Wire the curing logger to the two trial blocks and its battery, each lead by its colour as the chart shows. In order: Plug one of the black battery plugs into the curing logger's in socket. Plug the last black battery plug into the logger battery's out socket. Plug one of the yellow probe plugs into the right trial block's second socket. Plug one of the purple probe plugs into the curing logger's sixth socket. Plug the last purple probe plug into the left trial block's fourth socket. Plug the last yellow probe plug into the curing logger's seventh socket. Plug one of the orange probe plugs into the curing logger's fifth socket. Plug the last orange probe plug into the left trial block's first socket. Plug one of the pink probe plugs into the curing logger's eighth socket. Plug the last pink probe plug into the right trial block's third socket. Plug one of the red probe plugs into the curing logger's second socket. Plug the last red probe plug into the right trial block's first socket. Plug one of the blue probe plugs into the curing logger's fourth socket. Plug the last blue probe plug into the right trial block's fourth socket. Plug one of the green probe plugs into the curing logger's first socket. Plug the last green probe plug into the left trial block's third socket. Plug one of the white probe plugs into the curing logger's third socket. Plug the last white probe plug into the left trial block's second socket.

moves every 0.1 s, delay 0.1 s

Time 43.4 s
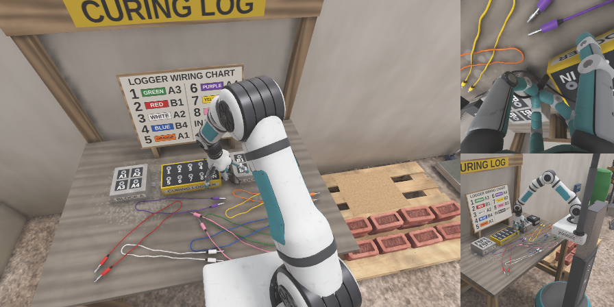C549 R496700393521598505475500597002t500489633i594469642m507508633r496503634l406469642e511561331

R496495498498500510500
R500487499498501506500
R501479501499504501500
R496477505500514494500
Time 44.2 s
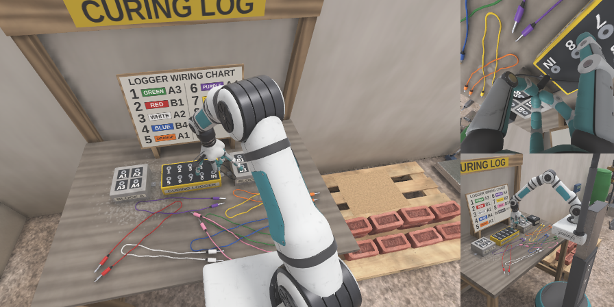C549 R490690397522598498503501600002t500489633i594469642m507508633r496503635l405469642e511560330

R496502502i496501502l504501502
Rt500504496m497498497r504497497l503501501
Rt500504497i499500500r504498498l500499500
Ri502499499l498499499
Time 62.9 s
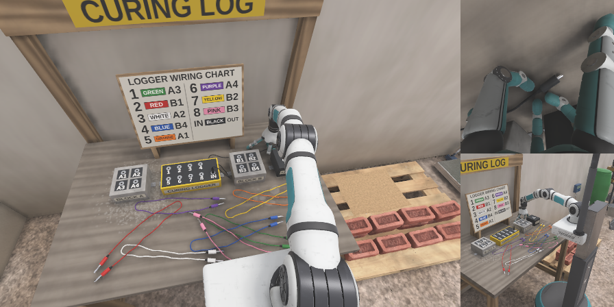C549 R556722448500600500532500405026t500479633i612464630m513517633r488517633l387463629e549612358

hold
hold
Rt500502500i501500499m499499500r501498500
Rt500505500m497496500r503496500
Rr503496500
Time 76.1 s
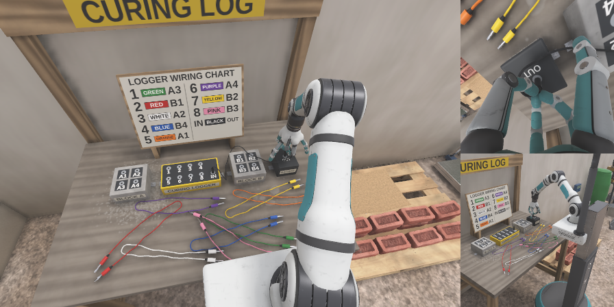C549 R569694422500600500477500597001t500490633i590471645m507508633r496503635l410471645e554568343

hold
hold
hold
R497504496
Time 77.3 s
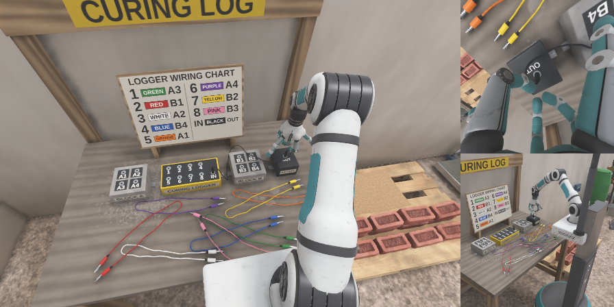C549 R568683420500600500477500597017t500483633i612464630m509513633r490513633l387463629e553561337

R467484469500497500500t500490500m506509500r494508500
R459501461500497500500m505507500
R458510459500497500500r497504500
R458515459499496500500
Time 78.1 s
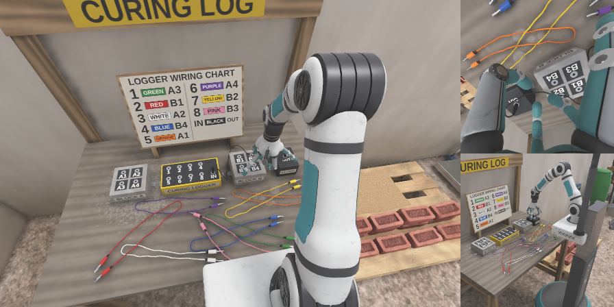C549 R537681392500600500469500595035t500475633i613464629m515521632r485521632l387463629e540544321

R458515459500495500500t500500499m500499500r500499500
R459516459499495501500t500502499i499500502m499498499r502498499l502501502
R462520462499496501500t500502500i500499500m499498500r501498500l500501500
R472533472500497501500t500501499i499500501m499498499r501498499l501501501
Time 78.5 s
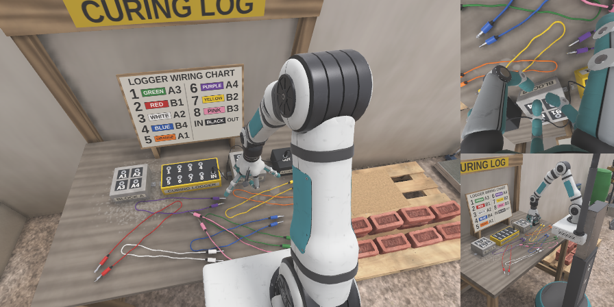C549 R519688374501600500462500592028t500478632i613464629m513518632r487518632l387463629e531542316

R483545482500497501500t500500501i501500500m500500501r500500501l499500499
R493547492t500501500m499500500r501500500l500499500
R499541498500498501500t500503499i496501503m498498499r502498499l503501503
R501533499t500500501i499500500m499500500r501500500l500499500
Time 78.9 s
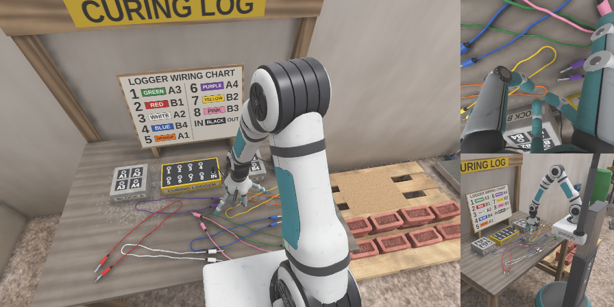C549 R510705366500600500458500591025t500480632i613463629m512517632r488517632l387464629e523550325

R502526499500499500500t500499501i502499498l499500499
R501521499i502500498m501500501
R501517499i503499497
R501513499i504499496r499500500
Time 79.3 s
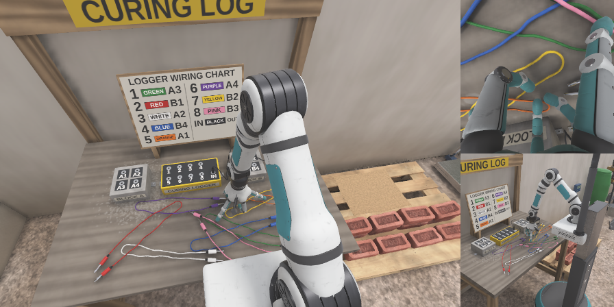C549 R510717365500600500457501590024t500480632i610464632m511516632r489516632l388463630e520559333

R501509499i503499498l498499498
R501505500
Rt500502500i503499497m498499500r501499500
Rt500505500m497496500r503496500l499500499
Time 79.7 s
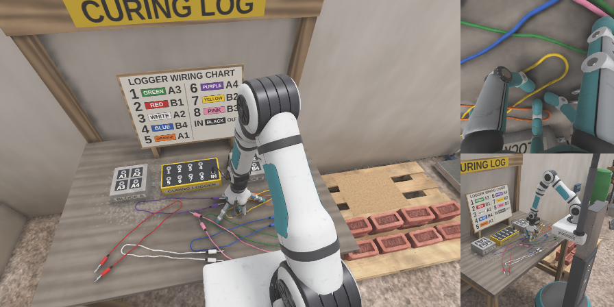C549 R509722366500600500457500590024t500480633i610464632m512516633r488516632l388464630e519563336

Rt500505500m497496500
Rt500505500m497496500r503496500
Rt500505500m497496500r503496500
Rt500505500m497496500r503496500
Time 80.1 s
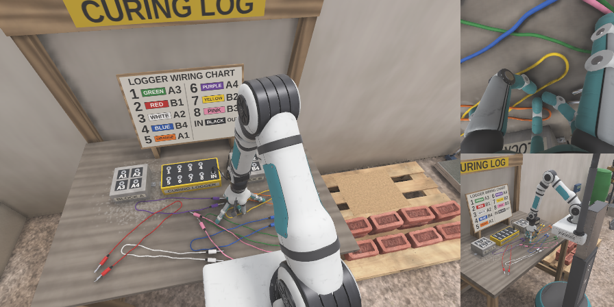C549 R510722366500600500457500590015t500485633i613463629m509512633r491513632l388464630e519563336

Rt500505500m497496500r503496500
R501500499t500505500m497496500r503496500
Rt500505500m496495500r503496500
Rt500505500m495495501r504495501
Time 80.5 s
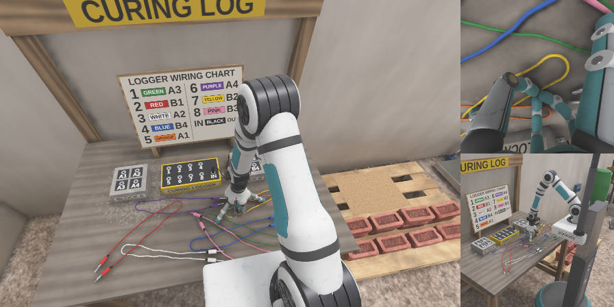C549 R509722366500600500457500590004t500492633i613463629m507508633r493508633l388464630e519563336

Rt500505500m495495501r505495501
Rt500501498m498499498r506494499
Rt500503497m497498498r504498498
Rt500506495i499500501m495496496r505496496l500500499
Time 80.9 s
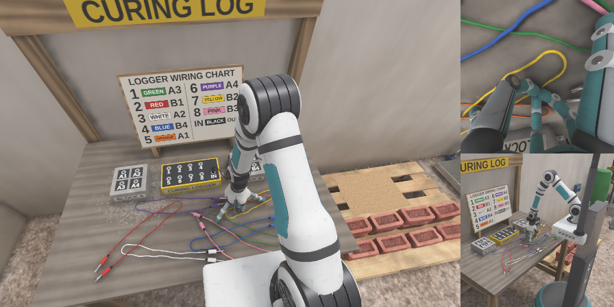C549 R509722366500600500457500590000t500493636i613463629m506505636r494506636l388464630e520562336

Rt500509493i495502505m494494495r506495494l502501502
Rt500511492i494502505m493492494r507493493l505501505
Ri494502505l506502505
Ri494502505l507502505
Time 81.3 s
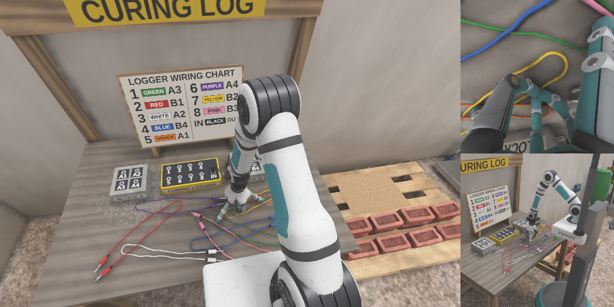C549 R509722366500600500457500590000t500493635i609465633m505505635r494505635l391465633e520562336

Ri494502505l506502505
Ri494502505l506502505
hold
R501501498l506502505
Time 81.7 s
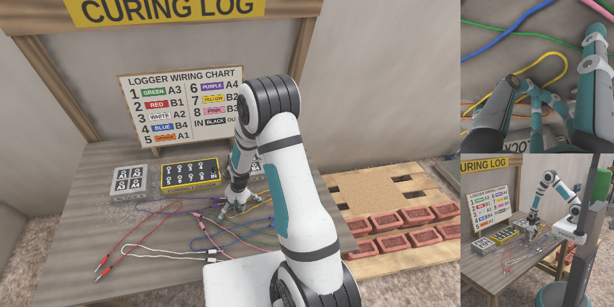C549 R509722366501600500457500590000t500493635i605466637m505505636r494505636l394465635e520562336

R500495497
R496490496
R487490493
R478493489
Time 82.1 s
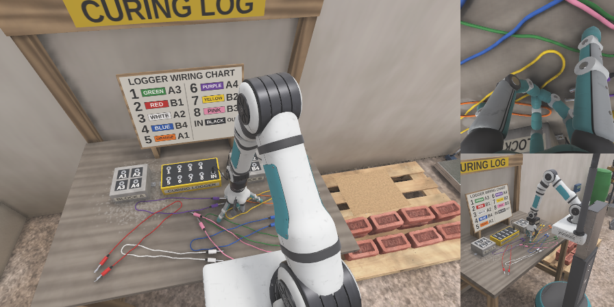C549 R508720365501600500457500590000t500493635i601467639m505505636r494505636l399467639e519561334

R471496486l502500501
R468498485
R471499486
R476499488l503501501
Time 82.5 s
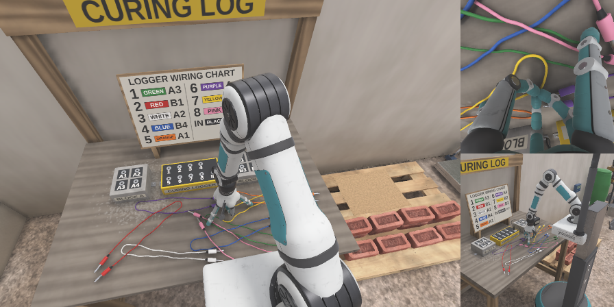C549 R497718360501600500457500590000t500493635i600468640m505505636r494506636l401468641e512559330

R481499490t500509492m494493493r507493493l503501502
R485499492t500507493i501500499m494495494r506494494
R492499495t500501495i503499498m499500496r502500496l497499498
Rt500488497i504499497m506511497r494510497l490497493
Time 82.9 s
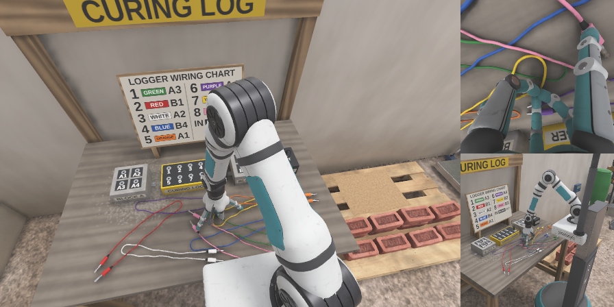C549 R487718356501600500457500590000t500493635i600468640m505505636r494506636l404468642e506559327

Rt500479499i512496490m512519501r490517500l486496490
R501500500t500480501i508497493m510517500r490517500l487496489
Rt500489500i507498494r493510499l493498494
Rl496499496
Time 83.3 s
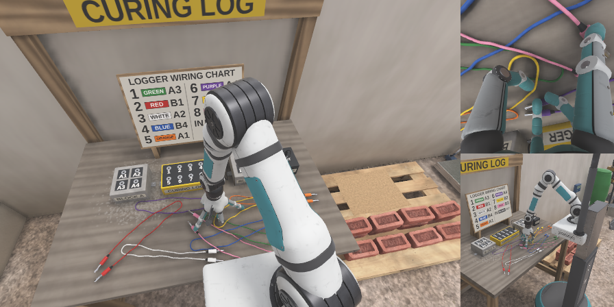C549 R487718356500600500457500590033t500475633i605466636m514520634r486519634l391465633e505559327

hold
R501498499l496499496
R501497499l498499498
R501495499
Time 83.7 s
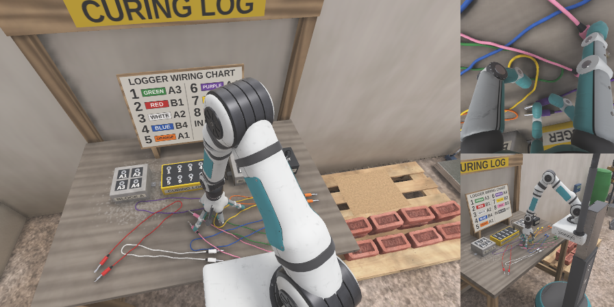C549 R487718356500600500457500590042t500471632i606466635m517524633r483523632l391465632e505559326

R501491499l497499497
R501487499
R501482499
R501478500l496499496
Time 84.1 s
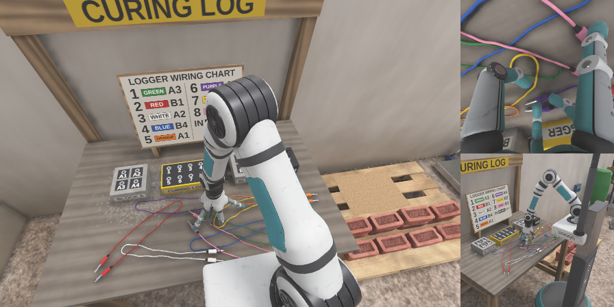C549 R487715355500600500457500590042t500471632i606466635m517524633r483523632l391464632e507557324

R501476500
R502478499
R501486499l497499498
hold
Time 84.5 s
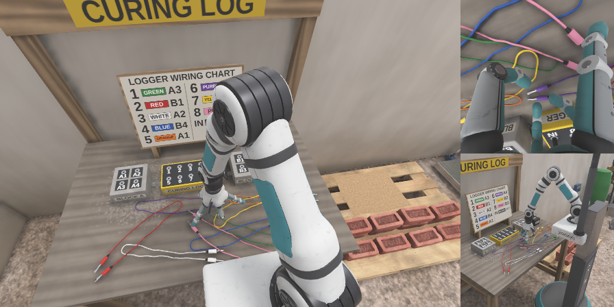C549 R487706356500600500457500590042t500471632i606466635m517524633r483523632l390464632e510550319

hold
Rl498499498
hold
hold
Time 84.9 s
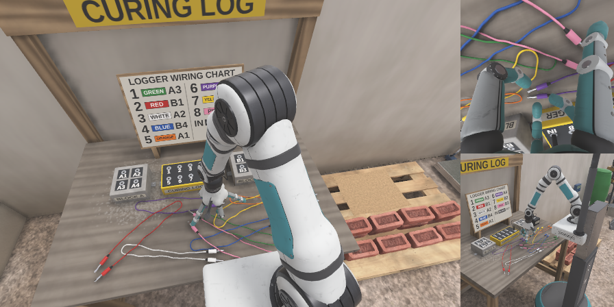C549 R486704356500600500457500590042t500471632i606466635m517524633r483523632l387463629e511550318

R515488506500512500500t500504500i506498494m498496499r502498500
R528476512500525500500t500505500m497495499r503496500
R534472514500533500500t500505500
R532475513500536500500t500504500m497496500r503496500
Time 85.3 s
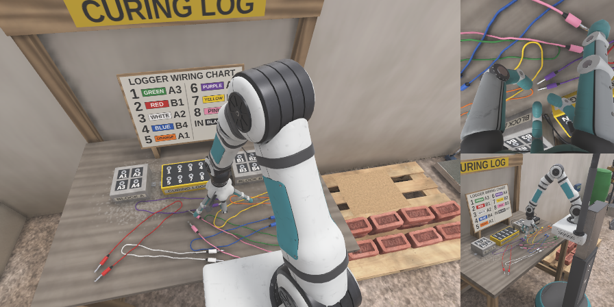C549 R494698359500600500480500598034t500475632i608465634m515520632r485521632l387463629e516546317

R528477512500536500500t500500499m500499500r501499500l501500501
R526478511500536500500t500503498i503499497m498498498r502498498l503501503
R525480511500536499500t500502500i505498495m499499500r501499500l501500500
R525481510500537499500t500501499i504498496m499498499r501498499l501500500
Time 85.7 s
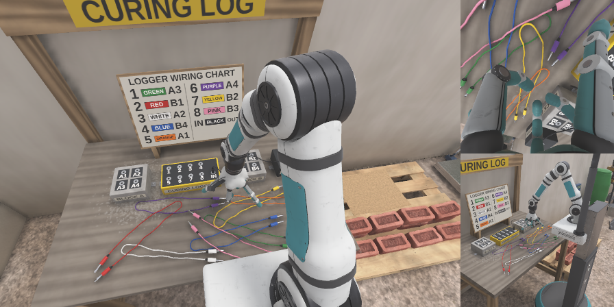C549 R506688365500600500535500594028t500478631i608465634m513518632r487518632l388463630e525541312

R525483510500537500500t500503499i502499499m498497499r502497499l503501502
R526486510501536500500t500499501i504499496m500500501r500500501l498500499
R526489511500536499500t500501500i503499497m499499500r501499500l499500500
R526492511500537500500t500499501i504499497m501501501r499501501l498500498
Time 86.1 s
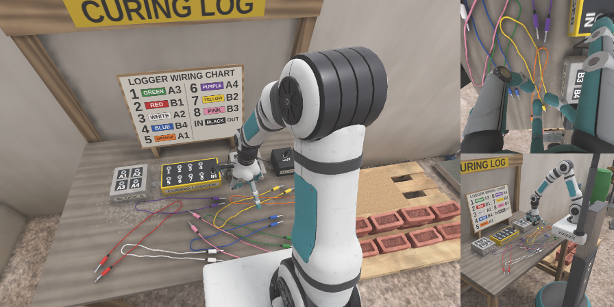C549 R516681369500600500579500561025t500479631i610464632m512516632r488516632l388464630e531538309

R527495512500537500500t500500501
R528497511500536499500l499500499
R528498511500536499500l498499498
R528499512501537500500l498499498
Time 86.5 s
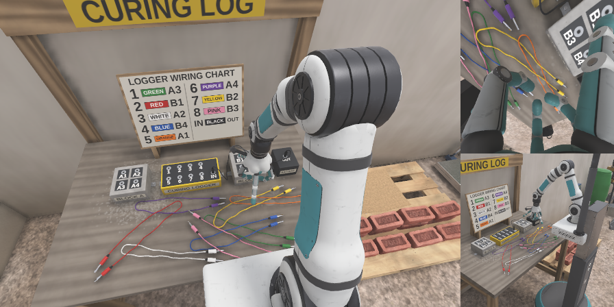C549 R528680375500600499599500510026t500479632i612464630m512516632r488517632l390465632e536538310

R528499512501537500500l497499497
R529499512500536500500
R530502513500536500500
R530508513500536499500l497499497
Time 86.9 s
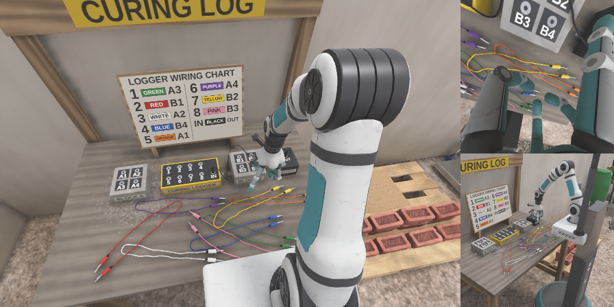C549 R540680380499600500590500456026t500479633i611464631m512517632r487517632l389464631e541540313

R526519511500536499500
R520530508500536500500
R511540504501532500500
R504542500501526499500
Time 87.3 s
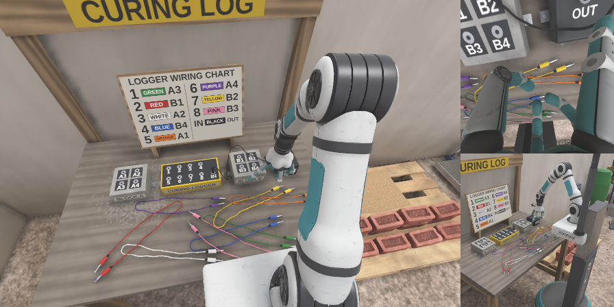C549 R549688385499600499559500419026t500479633i611464631m512517632r487517632l389464631e545545322

R500528498500515499500
R500510499501505500500
R500501499501501500500
hold
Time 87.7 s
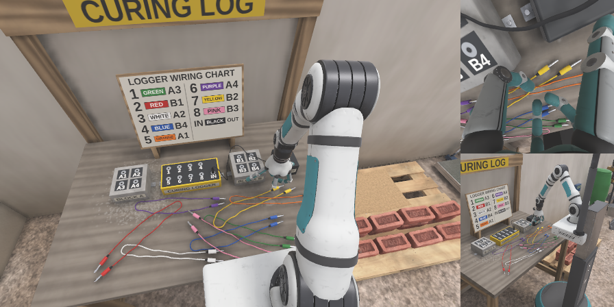C549 R550700385500600500537500407026t500479633i611464631m512517632r487517632l389464631e546552330

hold
hold
hold
R505514499500506500500t500498500m501502500r499502500
R509530499500513500500t500496500m502504500r498503500
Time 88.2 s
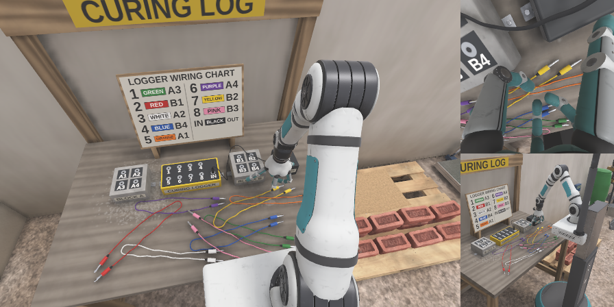C549 R550701385500600500536500407026t500479633i611464631m512517632r487517632l389464631e546552330

R511536500500515500500
R509533500500513500500
R506527499501508500500
R503522499501503500500
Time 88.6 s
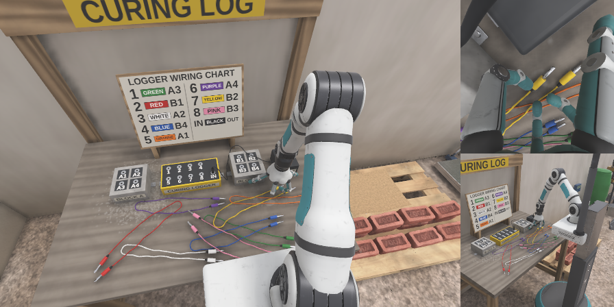C549 R554716385500600499516499401033t500475633i611464631m514520632r486520632l389464631e549562338

R502514499
R501508499
R500504499
R500503499
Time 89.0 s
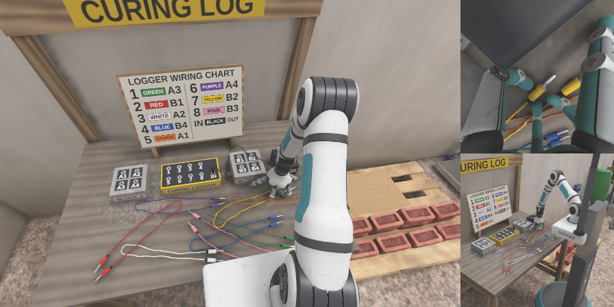C549 R555722385500600500515500401034t500475632i611464631m514520632r486520632l389464631e550567342

Rm501500501
hold
Rt500502500m500499501r501499500l499499498
Rt500505500m498496500r503496500
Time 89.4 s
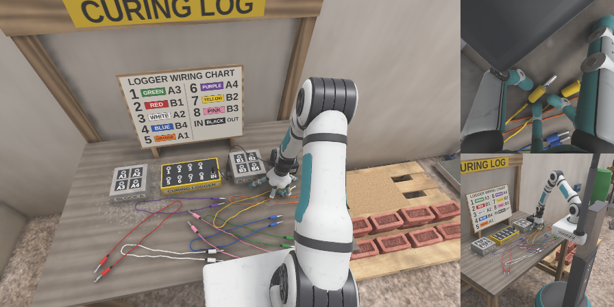C549 R555723385500600500515500401034t500475633i611464631m514520632r485520632l389464631e550567343

hold
Rt500504500m497496500r503496500
Rt500504500m497496500r503496500
Rt500504500r503496500l496499496
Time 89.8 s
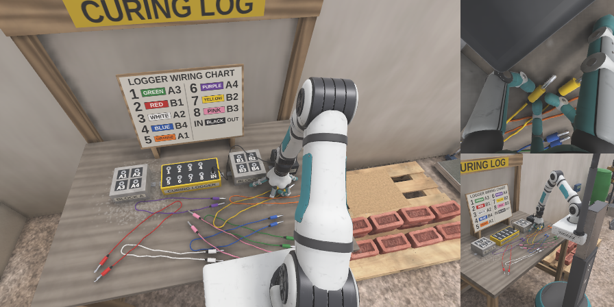C549 R555723385500600500515500401024t500481632i611464631m512516632r489516632l391464633e550567343

Rt500504500m497496500r503496500
Rt500505500m497496500r503496500
Rt500499500r500500499
Rm497496500r500500499
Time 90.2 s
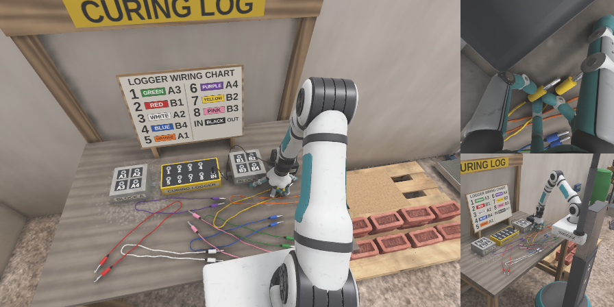C549 R555722385500600500515500401015t500485633i611464631m509512632r491513633l391464633e550567343

Rt500502499m499500500r501498499
Rt500506497i499500500m499498498r503496498l498499498
Rt500508495i497501503m498497496r504494496l501501501
Rt500508495i494502505m497496496l504502503
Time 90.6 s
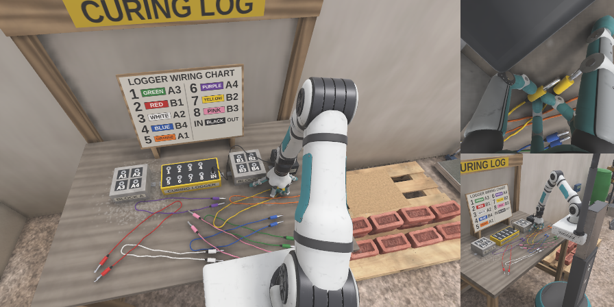C549 R555723385500600500515500401013t500485633i610464632m508511632r492512632l392464633e550567343

Ri494502505l506502504
Ri494502505l506502504
Ri494502505l505501504
Rl504501503
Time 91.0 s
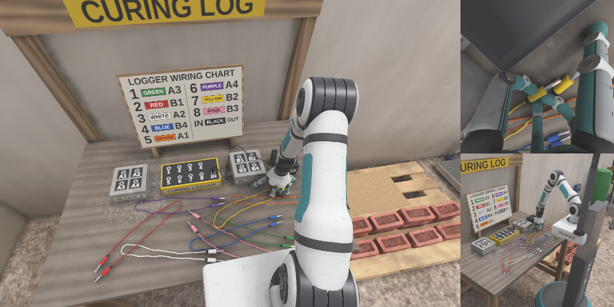C549 R555722385500600500515500401012t500486632i606466636m507511631r492512632l396466637e550567343

hold
hold
hold
R501489498i494502504l505502504
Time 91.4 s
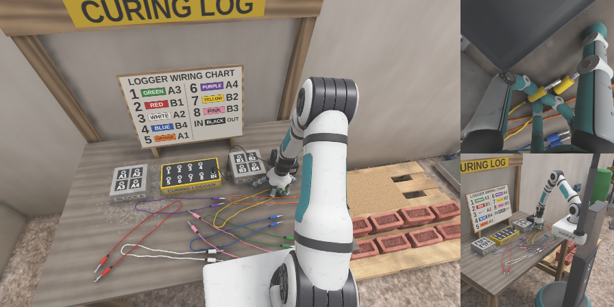C549 R555722385500600501515501401012t500486632i605466636m507511631r492512632l395466636e550567342

R501475498
R500459499
R500451500500499500500i496501503
R500455499500490500500i495502503
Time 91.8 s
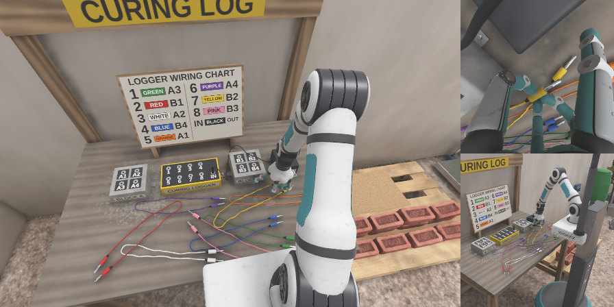C549 R555709385500600500515500401012t500486632i599468640m507511631r492512632l400468640e549560337

R501465499499480500500i497501502
R501475500499472500500i500500499
R501483500500467500500i499500500
R500487499500465500500
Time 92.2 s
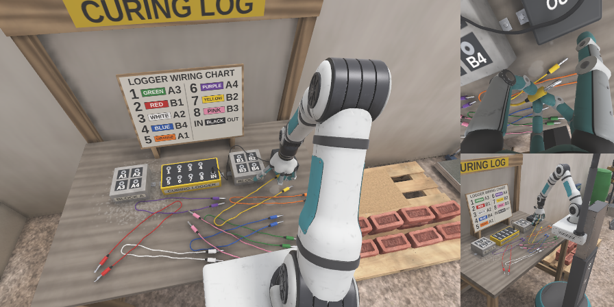C549 R555696385500600500547500412012t500486632i596469642m507511631r492512632l400468640e548550327

R500488500500464499500i496501502
R501489500500464497500
R501489499500465496500i496501502
R501490499499465495500
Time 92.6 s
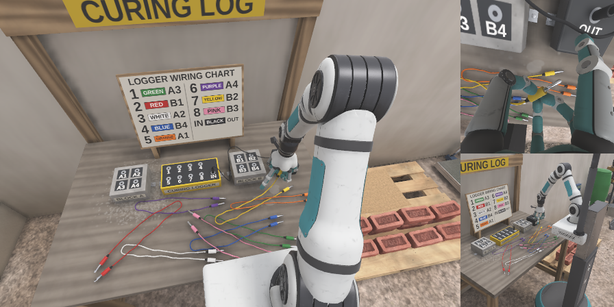C549 R555691385503600501586498448012t500486632i592470644m507511631r492512632l400468640e547547324

R501490500499465494500
R501490500499465493500
R501491500498466492500
R502491501497466492500
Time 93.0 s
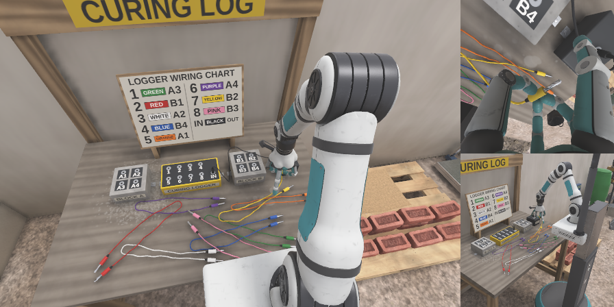C549 R555687386510599502599490493012t500486632i590470645m507511631r492512632l400468640e545545321

R502491501496466492500
R504494502495466491500
R505497504495467490500
R504500506494467490500
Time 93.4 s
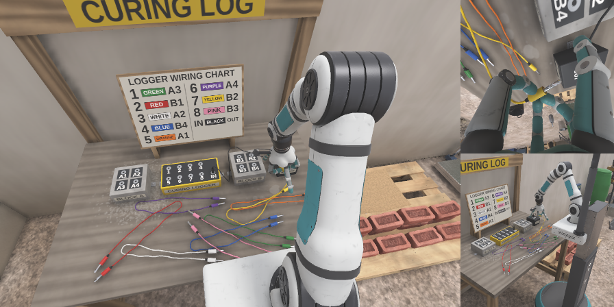C549 R557684387523597505584478549012t500486632i590470645m507511631r492512632l400468640e542544319

R502503506493467490500
R501505507492467489500
R500505507491468489500
R499506507490469488500
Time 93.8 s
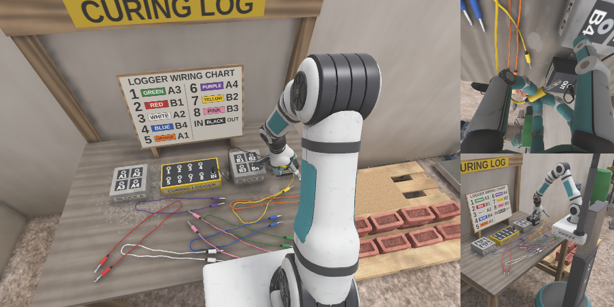C549 R558685390533594508551475582012t500486632i590470645m507511631r492512632l400468640e540546322

R499506507489469488500
R498508508488469488500
R498509509488471488500
R497513512489476490500
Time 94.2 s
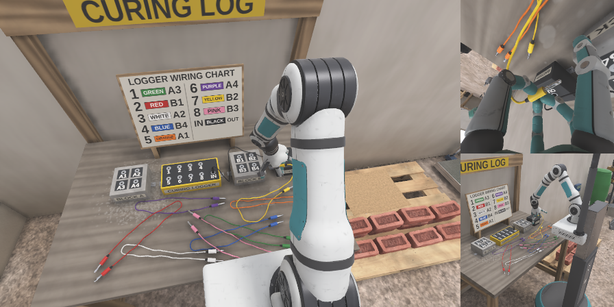C549 R557689394546588512497488599012t500486632i590470645m507511631r492512632l400468640e536550327

R496517515491482492500
R496521515496491496500
R496522513499497499500
R497519508
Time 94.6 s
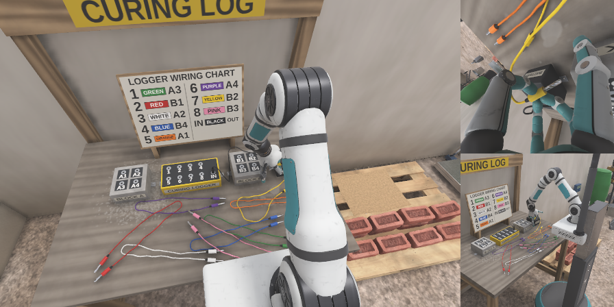C549 R556697401552585513475500597012t500486632i590470645m507511631r492512632l400468640e532558335

R497515502
R495506498500500503500
R492498496499500505500
R493493497498500509500
